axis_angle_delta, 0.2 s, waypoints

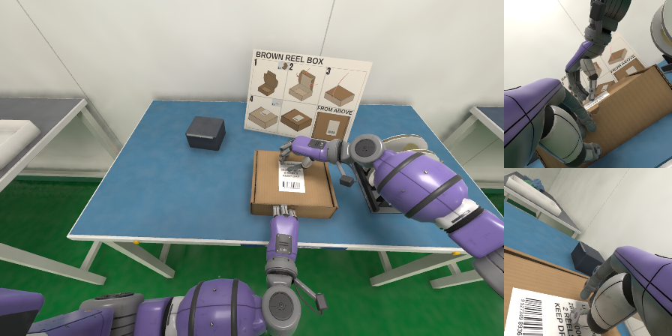R 538 -60 93, 17 37 -91, 39 83 41, 16, tips 23 31 124, 21 63 126, 4 63 125, -12 63 121. L 372 -59 47, 67 -1 -74, -74 1 -67, 16, tips 15 -31 124, 21 -62 125, 4 -62 125, -13 -63 122. Base. Camera 140 8 555, 62 7 -78, 11 -99 0

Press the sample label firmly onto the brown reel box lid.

right position: 2.2 0.0 -0.6; rotation: -0.60 -0.80 -0.07 0.4; gripper: 2.5; thumb: -1.5 -0.8 0.1; index: 0.0 0.0 0.0; middle: 0.0 0.0 0.0; ring: 0.0 0.0 0.0
left position: 0.1 0.0 -0.1; rotation: 0.02 1.00 -0.08 0.1; gripper: 1.6; thumb: 0.0 0.1 0.1; index: 0.0 0.1 0.0; middle: 0.0 0.0 0.0; ring: 0.0 0.0 0.0
